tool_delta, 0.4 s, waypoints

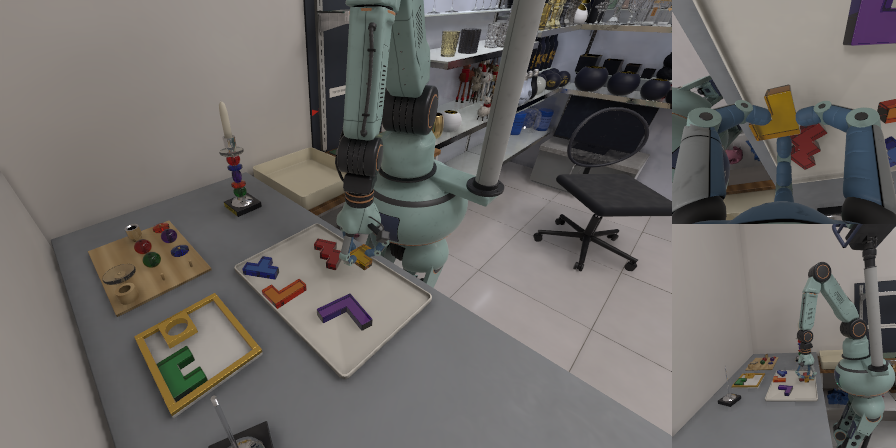R 43 496 581, 0 100 0, -100 0 3, 31, tips 0 -24 133, 20 11 132, -20 12 132. Base. Camera 542, -1 57 82, 100 2 0

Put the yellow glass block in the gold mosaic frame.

R560634452481522500485t500516490i480488484m521488484
